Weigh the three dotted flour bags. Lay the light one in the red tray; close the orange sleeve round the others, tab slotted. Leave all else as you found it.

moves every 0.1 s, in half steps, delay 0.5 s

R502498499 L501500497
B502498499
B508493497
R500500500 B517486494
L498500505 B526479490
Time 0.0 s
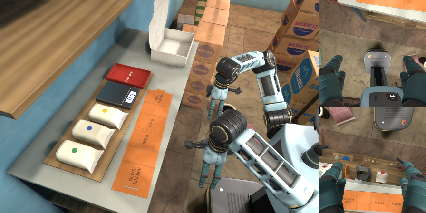C550 R571668394500600500489500401112t519434631i519566631m481566631r481434631e631634437 L547651316500600500511500599112t519566631i519434631m481434631r481566631e599616263

B534473487
L500500504 B540467485
B544463484
B548460482
B551458481
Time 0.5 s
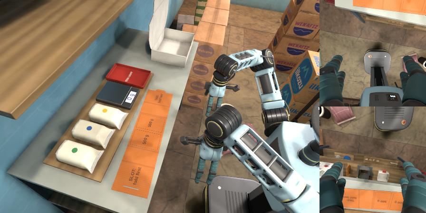C550 R568667399500600500488500401112t519434631i519566631m481566631r481434631e628634441 L543651320500600500512500599112t519566631i519434631m481434631r481566631e595616267

B552457480
R502500499 B551457481
B549459481
B546462483
B542466484
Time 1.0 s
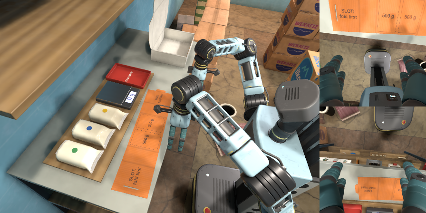C550 R552667427500600500482500402112t519434631i519566631m481566631r481434631e616634463 L522651350500600500518500598112t519566631i519434631m481434631r481566631e573616291

B536470487
B529476489
B521483492
B512490495
hold
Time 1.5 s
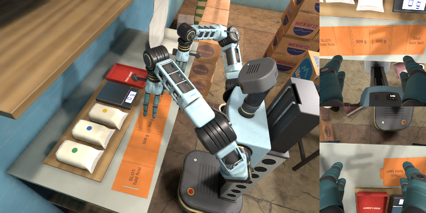C550 R536668460500600500475500403112t519434631i519566631m481566631r481434631e602634491 L501651385500600500525500597112t519566631i519434631m481434631r481566631e547616322

hold
hold
hold
hold
hold
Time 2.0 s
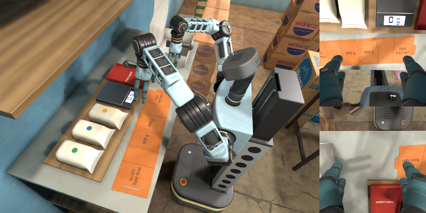C550 R529668475500600500472500404112t519434631i519566631m481566631r481434631e596634506 L492651401500600500528500596112t519566631i519434631m481434631r481566631e534616339

hold
hold
hold
hold
hold
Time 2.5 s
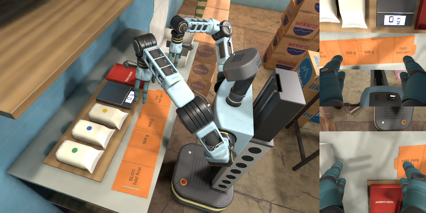C550 R530668474500600500472500404112t519434631i519566631m481566631r481434631e596634506 L492651401500600500528500596112t519566631i519434631m481434631r481566631e534616339

R502492499e497492499 L502492499e498494501
R502482499e497482499 L503482498e498484501
R501468497e497468499 L502468496e498470501
R502456496e497456499 L502456496e498458501
R502444496e499448498 L501444497e499450503
R503432498e498442497 L501434497e500446507
R502434499e498442497 L502436499e499446506
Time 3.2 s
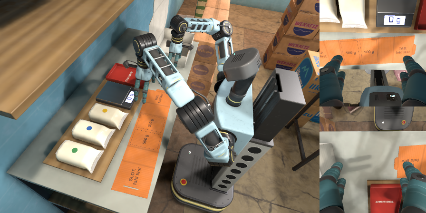C550 R530667474500600500472500404112t519434631i519566631m481566631r481434631e596634506 L492650401500600500528500596112t519566631i519434631m481434631r481566631e534616340

R502440499e497444499 L502440499e498446504
R501442497e497444499 L502442499e498446504
R501444497e497444499 L501444497e498446501
R501444497e499444498 L502444496e498446501
R503446498e500446500 L502446496e498446501
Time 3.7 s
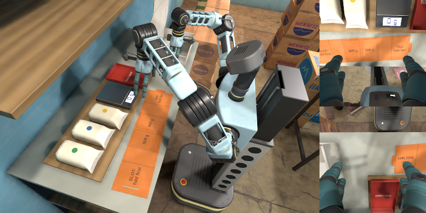C550 R530657474500600500472500404112t519434631i519566631m481566631r481434631e596626506 L492640400500600500528500596112t519566631i519434631m481434631r481566631e534608340

R503444498e500446500 L503446498e498446501
R503442498e497444499 L502444499e499446503
R501444497e497444499 L502446499e498446501
R501446497e497444499 L501444497e498446501
R501446497e497444499 L502446496e498446501
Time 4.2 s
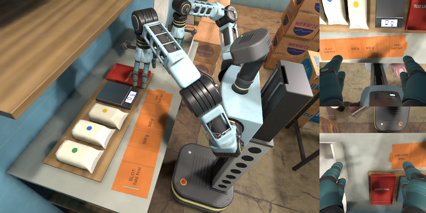C550 R530645474500600500472500404112t519434631i519566631m481566631r481434631e595614506 L492628400500600500528500596112t519566631i519434631m481434631r481566631e534596340

R502446499e498446501 L502444496e498446501
R503442498e497444499 L502444496e498446501
R503442498e497444499 L502444499e498446501
R502442496e497444499 L502444499e497446502
R501444497e497444499 L502444499e498446501
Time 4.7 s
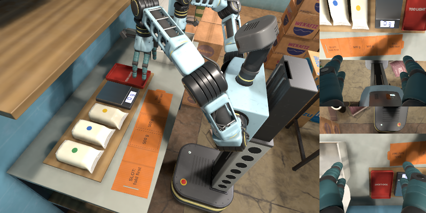C550 R530634474500600500472500404112t519434631i519566631m481566631r481434631e595603506 L492617401500600500528500596112t519566631i519434631m481434631r481566631e534585340

R501446497e497444499 L502444496e498446501
R502452499e498446501 L501448497e499446498
R502460499e499452503 L497442499e502446499
R502506499e500492507 L502498499500500500500e495486496
Re498518501 L498502501e504516502
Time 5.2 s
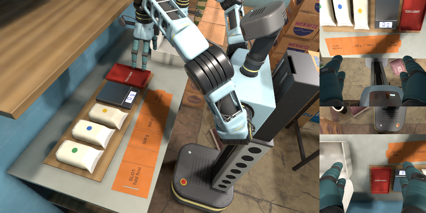C550 R530622474500600500472500404112t519434631i519566631m481566631r481434631e595591506 L492606401500600500528500596112t519566631i519434631m481434631r481566631e534574340

hold
hold
hold
E502501
E519509
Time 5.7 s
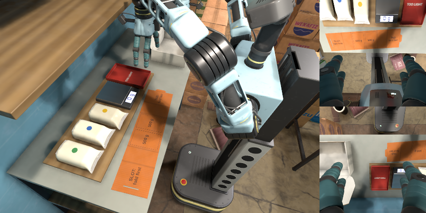C550 R530616474500600500472500404112t519434631i519566631m481566631r481434631e596582506 L494603400507600497528501596112t519566631i519434631m481434631r481566631e532565340

E548523
E579538
E596547
E592545
E566532
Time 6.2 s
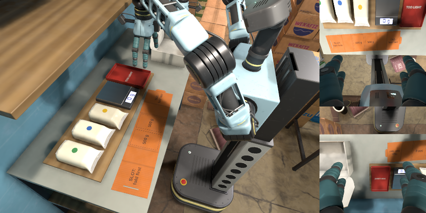C550 R529618474500600500472500404112t519434631i519566631m481566631r481434631e595585506 L493604400505600498528501596112t519566631i519434631m481434631r481566631e533568340

hold
hold
hold
hold
hold
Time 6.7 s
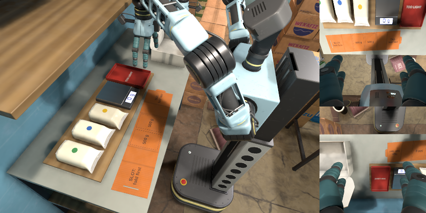C550 R529618474500600500472500404112t519434631i519566631m481566631r481434631e595585506 L494604400505600498528501596112t519566631i519434631m481434631r481566631e533568340

hold
R497516492494500502500t500502500i500498500m500498500r500502500 L506518504510500499500e487508481
R493538486486498503500t500512500i500488500m500488500r500512500e495530520 L511538511520498497500e477516459
R487568479476498506500e494550532 L513562521532498494500e470522440
R480588473470498508500t500511500i500489500m500489500r500511500 L516576527539496491500
R478602469464498508500t500511499i500490499m500490499r500510499 L518584531543496491500
R476608468463498511500t500511500i500489500m500489500r500511500 L520586531545496491500
